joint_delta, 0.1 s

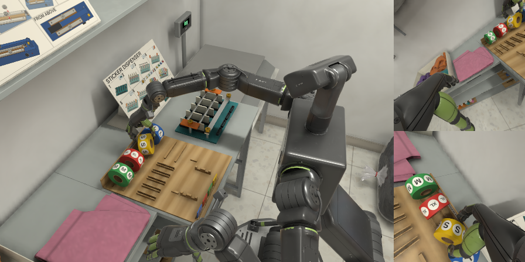R joints 94 12 -95 53 85 -65 26, 650 -46 892, -17 -4 -98, 94 30 -17, 67, tips 15 6 124, 24 88 126, 6 88 125, -10 40 66, -21 39 60. L joints 139 106 -98 125 -90 96 -161, 311 440 1019, -1 0 -100, -100 0 1, 96, tips 15 12 123, 21 -106 124, 4 -106 125, -13 -107 122, -28 -104 102. Torso joints 323. Base. Camera 147 783 1792, 23 -70 -68, -95 -31 0

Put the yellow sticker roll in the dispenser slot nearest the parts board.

R497496500492499501497499t501500500i500499500m500500501r500500499l500500500 L500500500499500500499500 B500500500
